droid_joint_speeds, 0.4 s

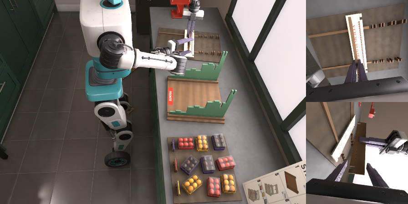R joints 71 -2 -123 91 -22 -81 24, 530 135 932, 92 38 -8, 4 13 99, 76. L joints 95 38 -107 70 -74 76 -78, 559 253 923, -4 -13 -99, 96 -28 0, 7. Torso joints 398. Base. Camera 75 -950 1816, 13 60 -79, 99 -17 4

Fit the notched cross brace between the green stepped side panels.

[-0.02, 0.05, -0.01, 0.17, -0.04, -0.14, -0.05, 0.40, 0.00, 0.00, 0.00, 0.00, 0.00, 0.00, 0.00, 1.00, 0.000, 0.000, 0.000, 0.000]
